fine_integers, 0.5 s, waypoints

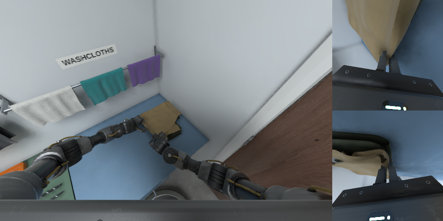R 519 70 857, 63 21 -75, -59 76 -28, 8. L 656 185 853, 69 -27 -67, -45 56 -70, 9. Base. Head 0 50. Camera 126 0 1621, 64 0 -77, 0 -100 0
51887,6967,85656,-8996,22444,-522,803,65629,18452,85270,-9780,22318,-7745,902,0,0,0,8,8809

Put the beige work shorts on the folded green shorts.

51689,7094,85752,-8956,22717,-151,2900,65550,18635,85677,-9760,23093,-6448,2911,19,0,-2,13,8805
